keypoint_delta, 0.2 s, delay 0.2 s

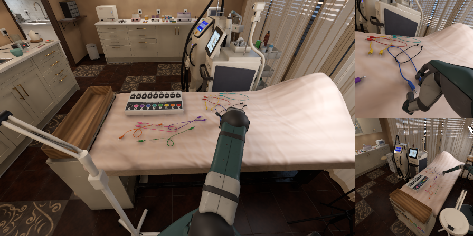R 333 781 825, -27 91 33, 78 0 63, 25, tips 16 19 106, 17 75 107, 7 43 74. Base. Head -31 41. Camera 809, 0 65 76, 100 0 0

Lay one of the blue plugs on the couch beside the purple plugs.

R501504503504499503497499497t501501500i500498500m500500500 B500500500 E500500
